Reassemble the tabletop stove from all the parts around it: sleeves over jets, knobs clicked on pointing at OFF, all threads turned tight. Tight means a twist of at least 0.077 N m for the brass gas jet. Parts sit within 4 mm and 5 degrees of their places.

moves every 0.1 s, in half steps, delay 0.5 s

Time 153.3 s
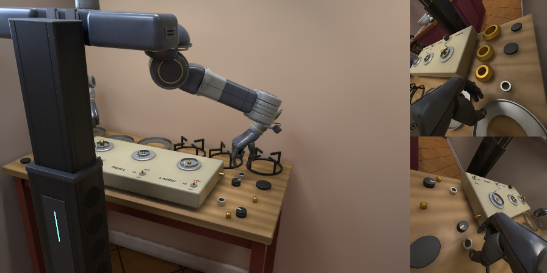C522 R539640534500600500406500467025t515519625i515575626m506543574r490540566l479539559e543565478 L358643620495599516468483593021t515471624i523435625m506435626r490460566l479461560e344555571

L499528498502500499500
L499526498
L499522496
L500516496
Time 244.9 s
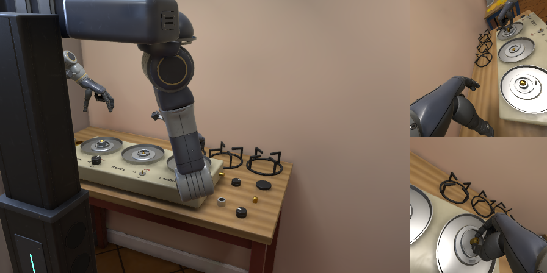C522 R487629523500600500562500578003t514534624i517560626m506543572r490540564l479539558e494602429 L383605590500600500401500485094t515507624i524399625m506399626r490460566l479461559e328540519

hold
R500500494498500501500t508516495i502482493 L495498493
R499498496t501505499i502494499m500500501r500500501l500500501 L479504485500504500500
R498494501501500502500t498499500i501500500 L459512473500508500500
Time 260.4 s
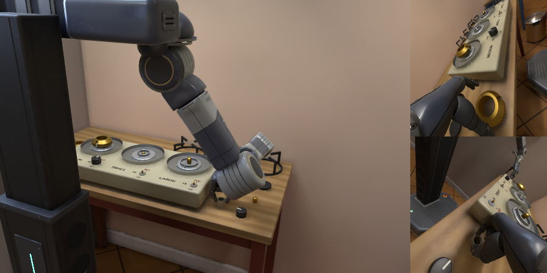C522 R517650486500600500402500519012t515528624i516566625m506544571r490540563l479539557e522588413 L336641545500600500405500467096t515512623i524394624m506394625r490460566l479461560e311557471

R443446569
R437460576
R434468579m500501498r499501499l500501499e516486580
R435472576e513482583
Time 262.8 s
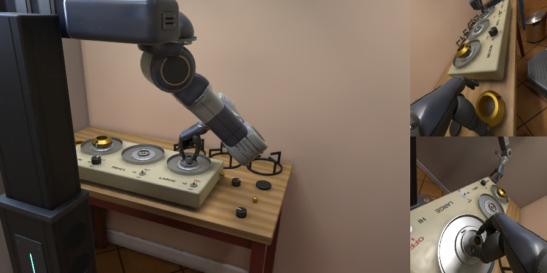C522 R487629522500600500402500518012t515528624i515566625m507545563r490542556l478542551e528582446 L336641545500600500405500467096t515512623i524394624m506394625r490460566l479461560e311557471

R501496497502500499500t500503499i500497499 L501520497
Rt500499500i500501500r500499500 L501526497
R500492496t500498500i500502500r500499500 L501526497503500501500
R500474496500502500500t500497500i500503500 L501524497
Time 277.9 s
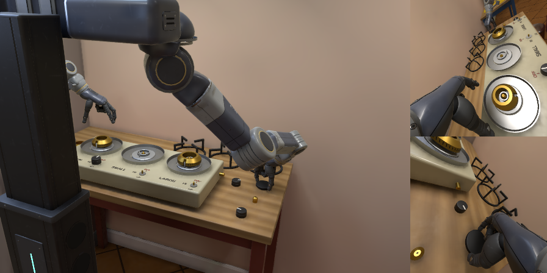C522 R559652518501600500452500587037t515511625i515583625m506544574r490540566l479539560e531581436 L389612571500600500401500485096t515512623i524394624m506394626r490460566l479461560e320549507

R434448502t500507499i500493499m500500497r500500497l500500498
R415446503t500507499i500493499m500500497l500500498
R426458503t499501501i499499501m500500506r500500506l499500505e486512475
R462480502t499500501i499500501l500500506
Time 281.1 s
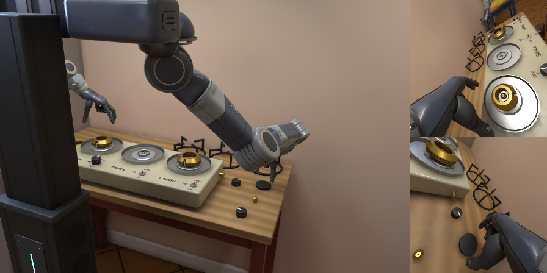C522 R559642518500600500451500587049t515503624i515590626m506544574r491540566l479539560e533580433 L389612571500600500401500485096t515512623i524394624m506394626r490460566l479461560e320549507

R499524496
R499520498
R499514498
R499508498
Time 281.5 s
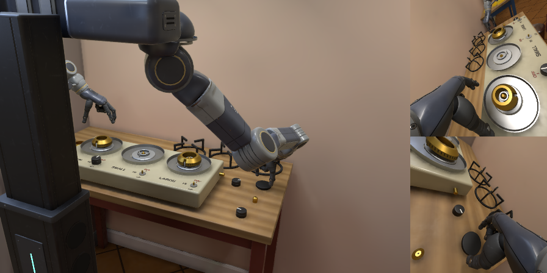C522 R559647518500600500452500587043t515507624i515587626m506544573r490540566l479539559e532580435 L389612571500600500401500485096t515512623i524394624m506394626r490460566l479461560e320549507

hold
R499498498
hold
Rt500504500i500496500
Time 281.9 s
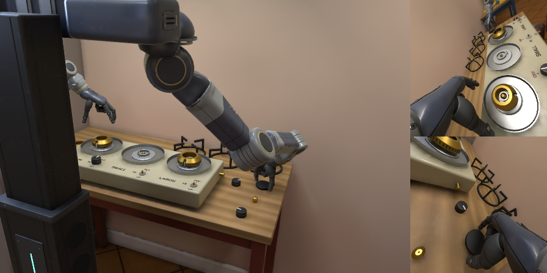C522 R559652517500600500451500587045t515506624i515588626m506544574r490540566l478539560e531581436 L389612571500600500401500485096t515512623i524394624m506394626r490460566l479461560e320549507

hold
Rt500504500i500496500
Rt500504500i500496500
Rt500504500i500496500
Ri500501500
Rt500501500i500499500
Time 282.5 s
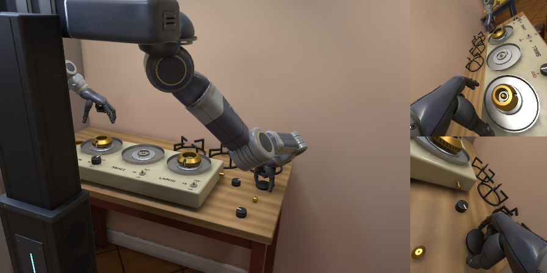C522 R559653517500600500451500587043t515507624i515586626m506544574r490540566l478539560e531581437 L389612571500600500401500485096t515512623i524394624m506394626r490460566l479461560e320549507

Rt500507500i500492500m500500498r500500498l501500498
Rt501514499i501484499m500500497r500500497
Rt501517498i501482498l501500497
Rt501518497i502482497m500500497r500500497l501500497
Rt501519497m500500497r500500497
Rm500500497r500500497l500500498
Rm500500497r500500497l500500498
R497492499e505496496
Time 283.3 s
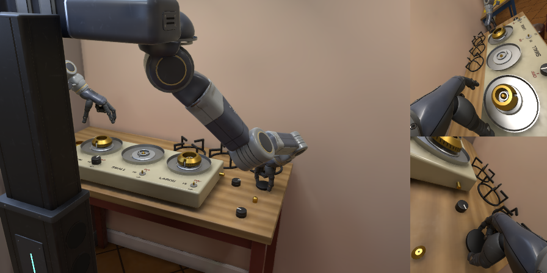C522 R559653518500600500451500587036t515512625i515582626m506544573r490540565l479539559e531581437 L389612571500600500401500485096t515512623i524394624m506394626r490460566l479461560e320549507

R489476500t501518498m500500497r500501497l500501498e505496485
R475456501e501502474
R445444502m500500497r500501498l500501498e490512463
R420442503e480518460
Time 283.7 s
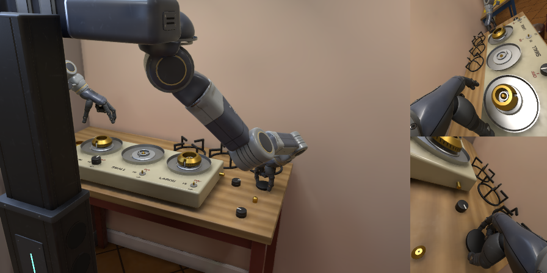C522 R559653517500600500451500587035t515513624i516581625m506544569r490540562l479539556e531581437 L389612571500600500401500485096t515512623i524394624m506394626r490460566l479461560e320549507

R408444506m500501498r500501498l500501498e479518467
R406448506e480518476
R406450506e481516484
R408450506t502518498m500500499r499502499e481512490
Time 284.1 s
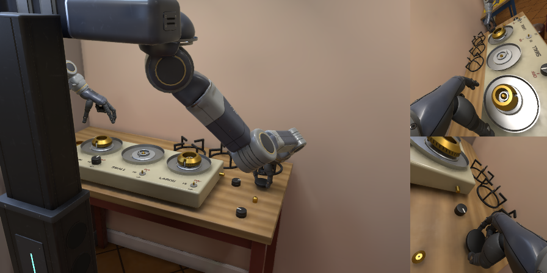C522 R557648518500600500451500587035t515513624i516581625m506544566r490540558l479540553e531582434 L389612571500600500401500485096t515512623i524394624m506394626r490460566l479461560e320549507

R408450506e483510496
R408450506e488510502
R408450506e492508507
R407450504e492506514
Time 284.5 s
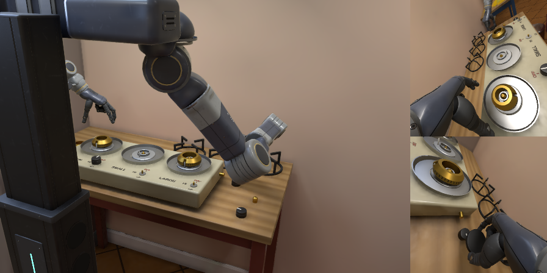C522 R538637519501600500452500587035t515513624i516581625m506545564r490541556l478541551e527586426 L388612571500600500401500485096t515512623i524394624m506394626r490460566l479461560e320549507

R408452506e495504519
R408460506e495504526
R412480504e490508525
R426498503e486512518
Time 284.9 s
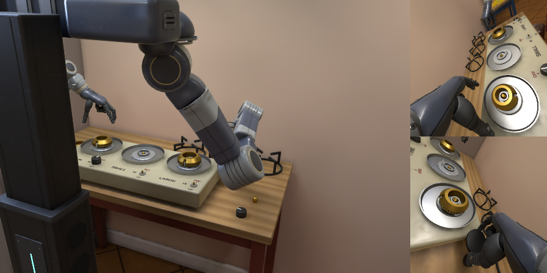C522 R520628521501600500452500588035t516513625i516581625m506545563r490543556l478541551e523589424 L389612571500600500401500485096t515512623i524394624m506394626r490460566l479461560e320549507

R456516502e483512506
R480524499e486510497
R497516497
R501504497
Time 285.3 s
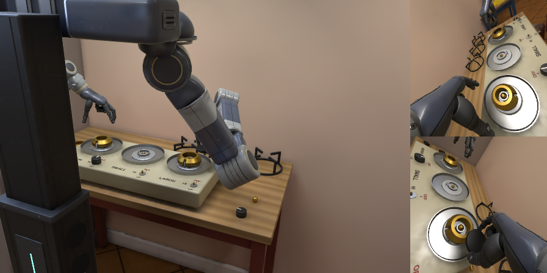C522 R498617522500600500452500587035t516513625i516581625m506545563r490543556l478541551e521590428 L388612571500600500401500485096t515512623i524394624m506394626r490460566l479461560e320549507

hold
hold
hold
hold
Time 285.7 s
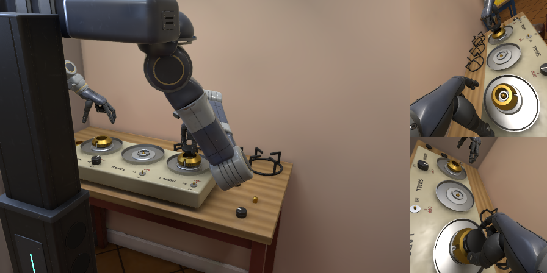C522 R487620523500600500452500587035t516513625i516581625m506545563r490543556l478541551e517592430 L388612571500600500401500485096t515512623i524394624m506394626r490460566l479461560e320549507

hold
R503498497
hold
hold
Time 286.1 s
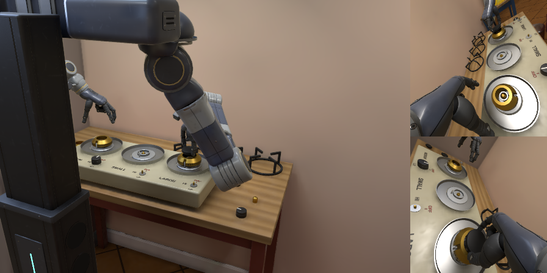C522 R487621523500600500451500587035t516513625i516581625m506545563r490543556l478541551e517593430 L388612571500600500401500485096t515512623i524394624m506394626r490460566l479461560e320549507

R501506497
R501514497
R501514497
R499512498
R499506498
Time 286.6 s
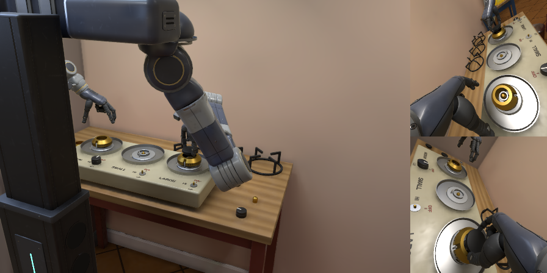C522 R487621523500600500451500587035t516513625i516581625m506545563r490543556l478541551e517593430 L388612571500600500401500485096t515512623i524394624m506394626r490460566l479461560e320549507

hold
hold
hold
hold
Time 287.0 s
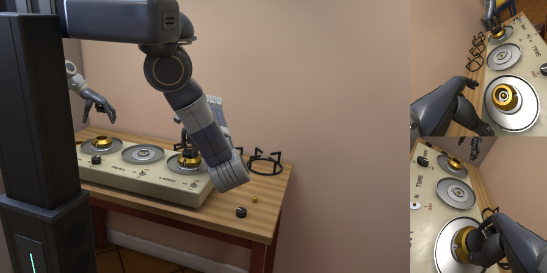C522 R487623523500600500451500587035t516513625i516581625m506545563r490543556l478541551e516593429 L388612571500600500401500485096t515512623i524394624m506394626r490460566l479461560e320549507

Li499500500m500501500
Li497500500m499515500
Li494500500m499545486
Li493500500m500557462
Li494500500m501542454
Lm501519467
hold
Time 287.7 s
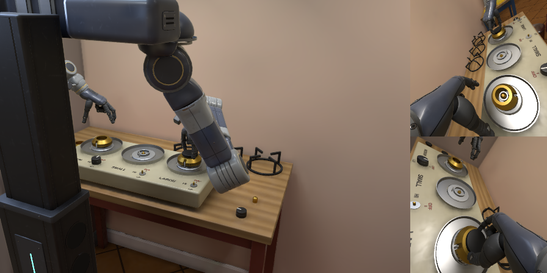C522 R487624523500600500451500587035t516512625i516581625m506545563r490543556l478541551e516593429 L388612571500600500401500485096t515512623i524394624m506394626r490460566l479461560e320549507

Lm500502493
hold
Rt500509499i500491499 L489504500500494500500t500492501i500508501
R500496496t500501500i500499500 L468512501500484500500t500488501i500512501
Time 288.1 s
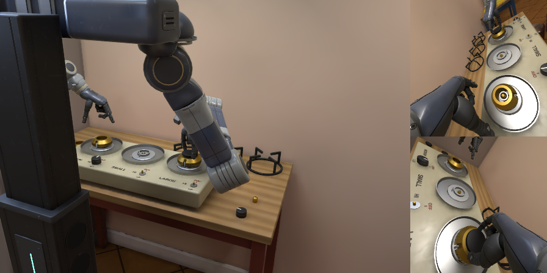C522 R487624523500600500451500587035t516512625i516581625m506545563r490543556l478541551e516593429 L388612571500600500401500485075t515512623i517394624m505452592r490460566l479461560e320549507

R500494496502500499500t500498500i500502500 L446520504500474500500t500487501i500512500
R499494496t500497500i500503500 L429526506500468500500t500487500e480510459
R502484495500496500500t500496500i500504500 L419532506500464500500t500494500i500506499e481510456
R509466495500490500500t500494500i500506500m500499503r500499502l500499501 L416532509500462500500t500494500e483510457
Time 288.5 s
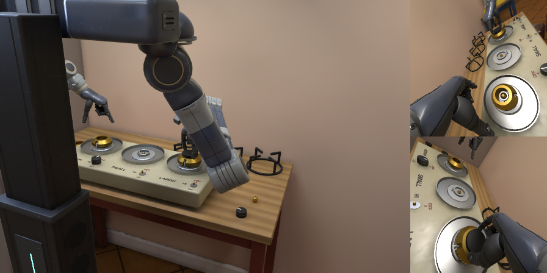C522 R487624523500600500451500587035t516512625i516581625m506545563r490543556l478541551e516593429 L388612571500600500401500485071t515512623i515396624m506456577r490460566l479461560e320549507

R530464484500484500500m500499507r501497503l501497503 L416532509501462502500t500496500i500505500m500500499e487510460
R562482467500478500500m500498507r500499505l501498505 L417532508501462502500t500489500i500510500m500500497r500500498l500500498e490512463
R585502454500476500500m500499507r500499504 L419532508502462499500t500497500i500504500m500500499r500501500l500501500e493516466
R590518450500476500500t499500500m500500505r500501505 L419532508500462500500t500501500i500498500m500500501r500500501e496512472
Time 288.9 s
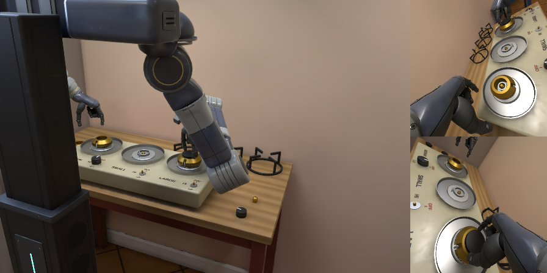C522 R487623523500600501451500587038t516510625i515583625m506545563r490543556l478541551e515594428 L378617573500600500405500468050t515498624i516410625m506457575r490460566l479461560e317551500

R588528451500474500500r500499505l500501503 L417532506501462502500l500500501
R589532453500474500500m500501502 L416532509501462502500
R589534453498474501500r500499503l500500503 L418536510500462500500
R587534454498474501500 L422540509500464500500e506516493
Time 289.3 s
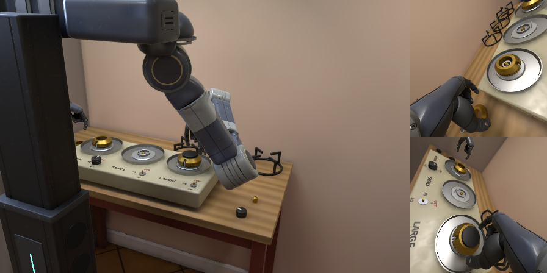C522 R494618520501600501442500581046t516505625i515589625m506543568r490541559l479539554e521590427 L359624575500600500418500442039t515491624i516417625m506456574r490460565l479461559e314554491

R587532454500474500500 L434540506501466502500e506512498
R587532454500474500500 L456538502501470502500e506512500
R585536454499474498500 L477528500501480502500e504510500
R582540458501474497500 Le503504501
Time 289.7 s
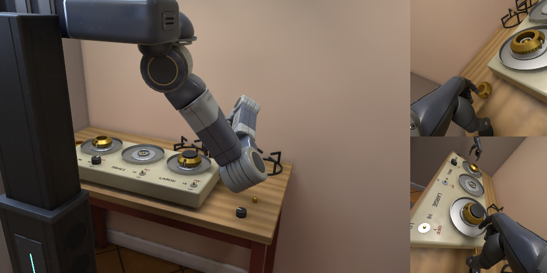C522 R513623510500600501428500569046t515505625i515589625m506543573r490540565l478540558e524587419 L341631577500600500438500421041t515491624i515415625m506457574r490460566l478461560e313557485

R566540466502476499500
R542536475500480500500
R520526486499486498500
R509510495
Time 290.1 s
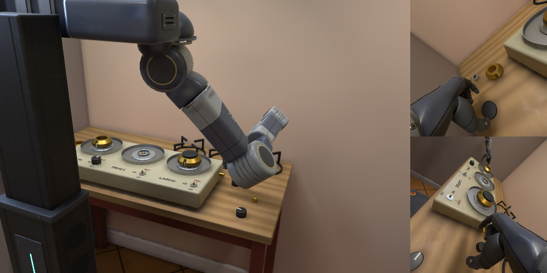C522 R532630500499600500416499554046t515505625i515589625m506544574r490540566l478539559e529582418 L327640579500600500460500408041t515492624i515415625m506456574r490460566l478461560e315561484

hold
R499500498500500500500
hold
hold
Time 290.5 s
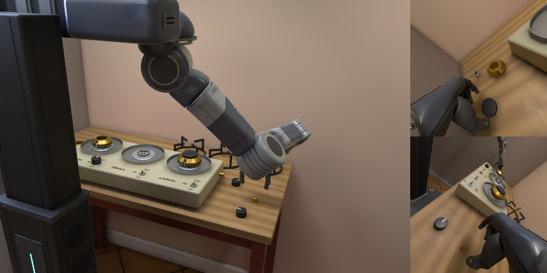C522 R546639493499600501408499538046t515505625i515589625m506544574r490540566l478539559e534578421 L326642579499600500464500407041t515492624i515415625m506456574r490460566l478461560e315561484

hold
hold
hold
R499500498
